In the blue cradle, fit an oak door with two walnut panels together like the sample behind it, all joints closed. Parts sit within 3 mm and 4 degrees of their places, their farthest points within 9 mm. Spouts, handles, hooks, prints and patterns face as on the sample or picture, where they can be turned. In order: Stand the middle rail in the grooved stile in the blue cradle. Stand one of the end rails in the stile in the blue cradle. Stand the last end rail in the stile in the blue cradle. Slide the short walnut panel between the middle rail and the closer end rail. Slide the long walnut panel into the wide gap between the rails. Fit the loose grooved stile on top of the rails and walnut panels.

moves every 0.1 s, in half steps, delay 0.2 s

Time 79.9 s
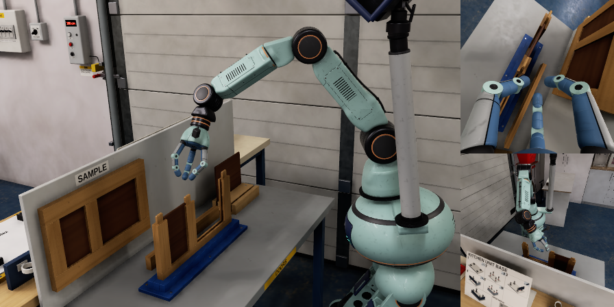C519 R464641607471582451413499549029t500477646i519511646m481512646e558550628

R531508604
R531508604
R531510604500500497500
R529510603
R531510604
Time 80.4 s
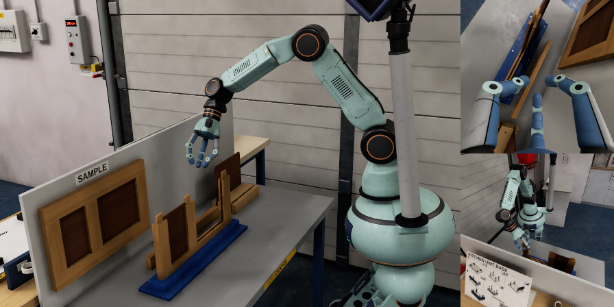C519 R472643636471582450413500549030t500477647i520512647m480512646e561550639

R532512603
R531512604500498497500
R532512603
R532514603
R532514603
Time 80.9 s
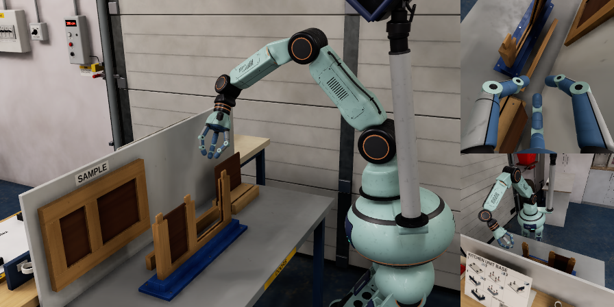C519 R480646664473582449412501548031t500477647i520512647m480512646e561554651

R530516602
R532518600498500499500
R530522596
R527524585
R519522560
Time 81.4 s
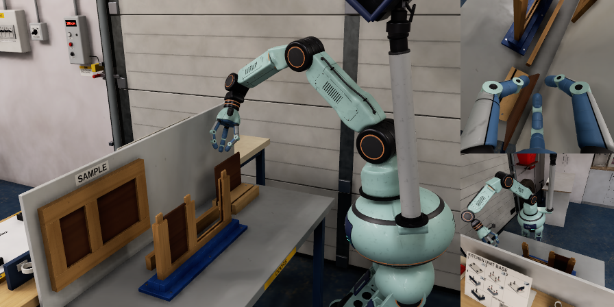C519 R489650692474581448412502548031t500477647i520512647m480512646e561563666

R511516533
R505508512
hold
R500500500
hold
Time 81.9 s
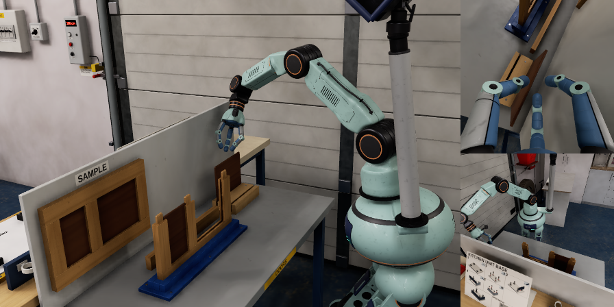C519 R493654704474582448412502548031t500477647i520512647m480512646e561570675

R498504499
R498512499
R498526499t500501500i499499500m501499500
R497546500500500497500t500504499i494496498m505497498
R497558500t500501500i499499500m501500500
R498556499t500508497i490494496m510495496
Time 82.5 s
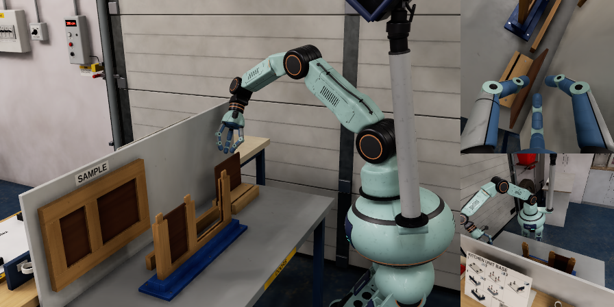C519 R492657704474582448412502548030t500477647i520512647m480512646e560571675

R501550498t500501500i499500500m500500501
R501532498t500507497i491495496m508495496
R500518500t500497501i503502501m497501501
Rt500497502i505503502m497502502
Rm495503503
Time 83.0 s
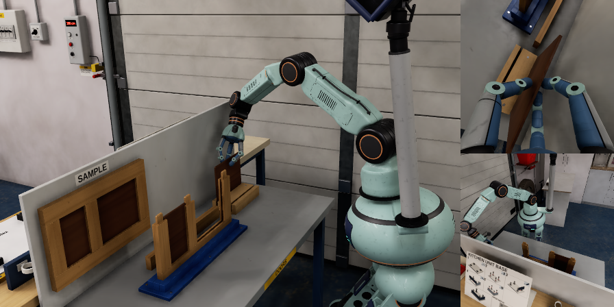C519 R492670704475582448412504548016t500483645i513507644m486508645e557577678

Rt500503501i499499502m501499502
Rt500505500i497498501m503498501
Rt500505500i496498500m504497500
Rt500505500i495497500m505497500
Rt500505500i495497500m505497500
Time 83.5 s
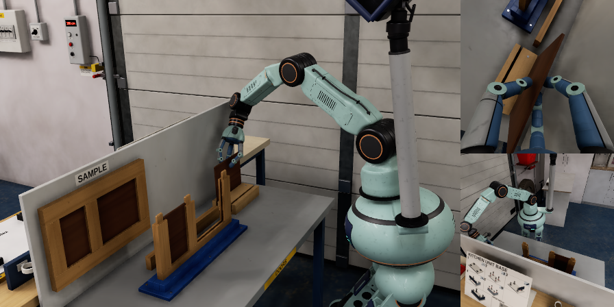C519 R492671704475582448412503548017t500484647i514508647m486508647e557577678

Rt500505500i495497500m505497500
Rt500500499i495497499m501499499
Rt500499499i494496499
Ri494496499
Rt500511495i490493493m512493493
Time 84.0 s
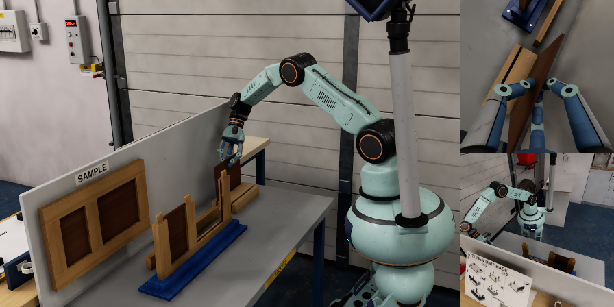C519 R492671704475582448412503548008t500487647i509506647m490506648e557577678

Rt500525486i476485479m528484480
Rt500535475i467479462m537479463
R500500500t500535474i465478459m536478461
hold
Rt500533475
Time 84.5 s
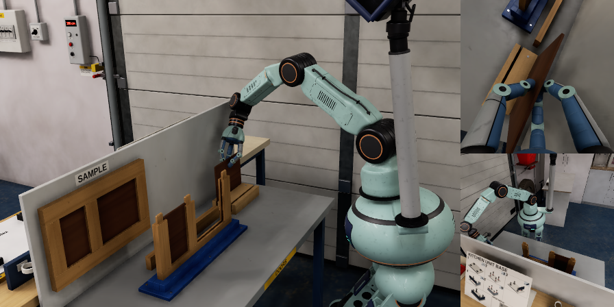C519 R492671704475582448412503548000t500489646i504504646m494504645e557577678

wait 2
R500490500
R500478500
R500462497
R498446493
R493434478501502498500
